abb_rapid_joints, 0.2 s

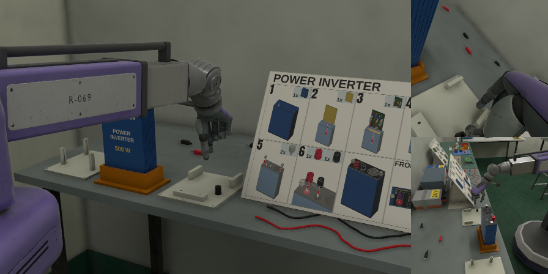R joints 23 84 116 16 -50 -27, 707 -222 107, 0 1 -100, 100 -5 0, 14, tips 15 25 122, 15 71 123, 7 36 87, -9 31 78, -18 32 70. Torso joints 628. Base. Camera -546 -453 535, 94 18 -29, 18 -98 -2
MoveAbsJ [23.1,84.0,115.7,16.1,-49.9,-26.7], vmax, fine, tool0;
g_MoveTo 13.6;
Set_thumb [14.8,24.9,121.7];
Set_index [14.6,70.5,122.8];
Set_middle [6.5,36.4,86.7];
Set_ring [-8.7,31.4,77.9];
Set_little [-18.1,32.4,69.7];
Set_torso [628.0];
Set_base [0.0,0.0,0.0];

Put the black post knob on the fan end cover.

MoveAbsJ [26.6,80.9,128.4,22.4,-49.7,-39.0], vmax, fine, tool0;
g_MoveTo 13.3;
Set_thumb [14.4,24.7,122.4];
Set_index [15.0,71.3,123.1];
Set_middle [6.5,36.4,86.9];
Set_ring [-8.6,31.4,77.5];
Set_little [-17.8,32.7,70.5];
